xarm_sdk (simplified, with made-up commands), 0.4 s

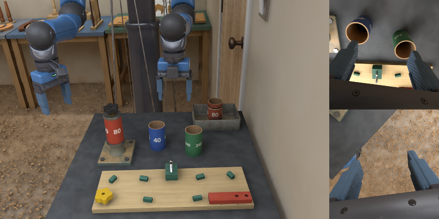R 615 -201 196, 0 0 -100, 82 -57 0, 72. L 565 169 195, 0 0 -100, 10 100 0, 80. Base. Camera 1460 193 640, -87 -6 -48, -4 100 -4
right.set_servo_cartesian([615.4, -201.1, 195.7, 179.9, 0.3, 55.5])
right.set_gripper_position(655)
left.set_servo_cartesian([565.1, 169.0, 195.4, -179.9, 0.3, 174.4])
left.set_gripper_position(723)
base.move(0.0, 0.0, 0.0)

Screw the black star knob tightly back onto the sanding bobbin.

finish()
